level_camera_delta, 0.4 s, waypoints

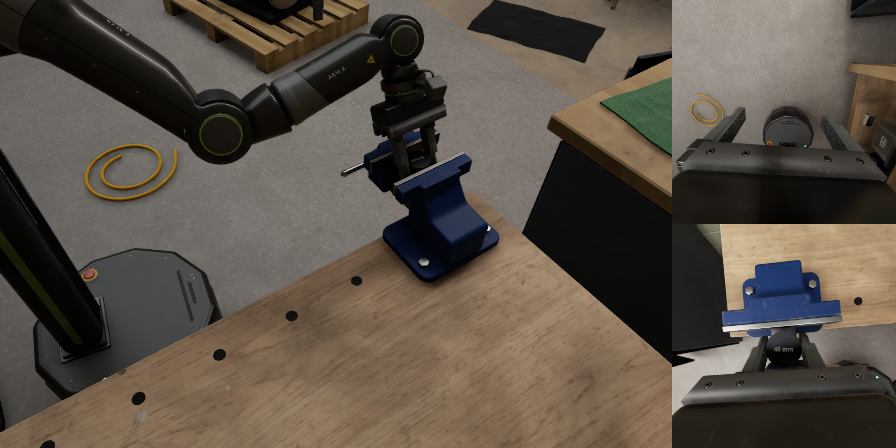R 135 585 635, 23 90 -36, -85 0 -53, 43. L -64 549 1139, 0 100 0, 40 0 -92, 110. Camera 690, 0 75 66, 100 0 0

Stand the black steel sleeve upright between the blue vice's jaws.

R500510500500500500487 L500500500500500500500
